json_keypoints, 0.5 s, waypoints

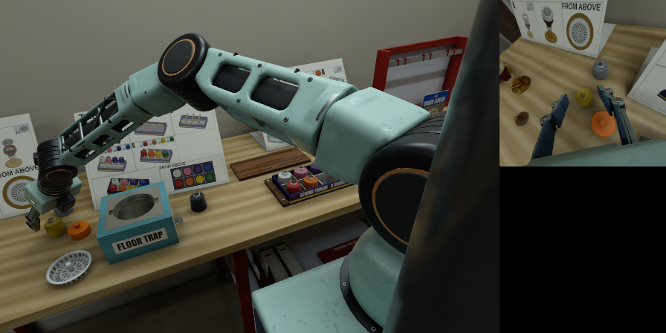R 644 546 870, 51 44 -74, 64 -76 -1, 68. Base. Camera -105 216 1339, 81 -26 -52, -35 -93 -8
{"arm": {"points": [583.1, 493.1, 959.2, 615.3, 579.5, 870.5, 672.2, 511.9, 869.4]}, "base": [0.0, 0.0, 0.000]}

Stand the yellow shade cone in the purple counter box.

{"arm": {"points": [587.7, 496.0, 946.7, 620.1, 582.3, 858.1, 677.0, 514.6, 857.1]}, "base": [-0.1, -0.1, 0.000]}
